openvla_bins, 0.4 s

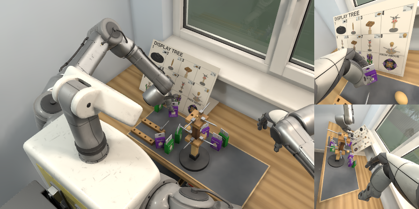R 384 113 1033, 5 69 72, -18 -70 69, 82, tips 11 2 134, 26 99 135, 7 100 135, -11 43 71. L 75 12 1494, 38 64 66, 1 72 -70, 17, tips 16 -33 134, 25 -66 135, 6 -66 135, -11 -46 60. Base. Camera 1192, -5 -69 -72

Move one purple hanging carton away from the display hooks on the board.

128 128 128 128 128 128 200 128 128 128 128 128 128 128 128 128 128 128 128 128 131 133 129 129 130 7 128 128 128 128 128 128 128 128 128 128 128 128 128 128 128
